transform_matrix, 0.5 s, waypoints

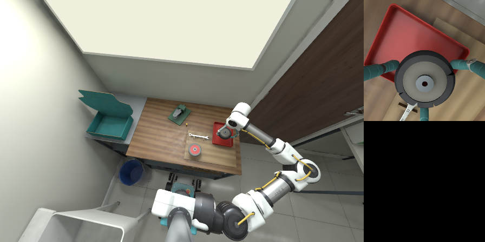R 543 -224 117, 0 0 -100, -100 -3 0, 94, tips 0 -52 199, 46 27 200, -47 27 199. Camera 106 6 969, 47 12 -87, 23 -97 -1
matrix: 0.034 -0.999 -0.004 0.543 -0.999 -0.034 0.004 -0.224 -0.004 0.004 -1.000 0.117; gripper: 0.094; thumb: 0.000 -0.052 0.199; index: 0.046 0.027 0.200; middle: -0.047 0.027 0.199

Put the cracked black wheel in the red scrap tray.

matrix: 0.019 -1.000 -0.001 0.542 -1.000 -0.019 -0.003 -0.237 0.003 0.001 -1.000 0.096; gripper: 0.079; thumb: 0.000 -0.036 0.198; index: 0.024 0.016 0.197; middle: -0.024 0.015 0.196
